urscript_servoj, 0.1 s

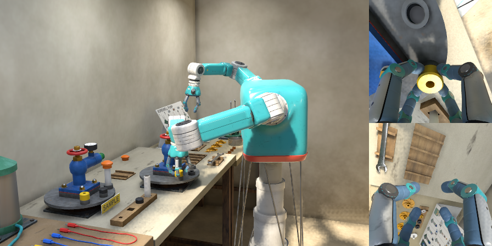R joints 78 96 -61 122 -77 87 -93, 386 -377 274, 14 0 -99, 75 -66 10, 46, tips 0 -30 123, 30 0 123, 0 30 123, -30 0 123. L joints 69 40 -71 110 -103 87 -99, 393 114 79, -1 -3 -100, -100 2 1, 29, tips 0 21 122, 21 0 122, 0 -22 122, -21 0 121. Torso joints 450. Base. Camera 177 1732 605, 11 -98 -19, -99 -11 -2
servoj([1.3575, 1.6678, -1.0664, 2.1326, -1.3490, 1.5122, -1.6205]) # right
rq_move(163) # right
set_thumb([0.000, -0.030, 0.123]) # right
set_index([0.030, 0.000, 0.123]) # right
set_middle([0.000, 0.030, 0.123]) # right
set_ring([-0.030, 0.000, 0.123]) # right
servoj([1.1976, 0.7060, -1.2354, 1.9163, -1.8050, 1.5168, -1.7363]) # left
rq_move(196) # left
set_thumb([0.000, 0.021, 0.122]) # left
set_index([0.021, 0.000, 0.122]) # left
set_middle([0.000, -0.022, 0.122]) # left
set_ring([-0.021, 0.000, 0.121]) # left
set_torso([0.450])
set_base([0.000, 0.000, 0.0000])

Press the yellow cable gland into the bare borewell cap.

servoj([1.3574, 1.6636, -1.0675, 2.1278, -1.3504, 1.5134, -1.6216]) # right
servoj([1.1836, 0.6991, -1.2482, 1.9026, -1.8232, 1.5019, -1.7440]) # left
rq_move(227) # left
set_thumb([0.000, 0.003, 0.113]) # left
set_index([-0.005, 0.000, 0.107]) # left
set_middle([0.000, 0.006, 0.107]) # left
set_ring([0.003, 0.000, 0.108]) # left
set_base([0.000, 0.000, 0.0006])
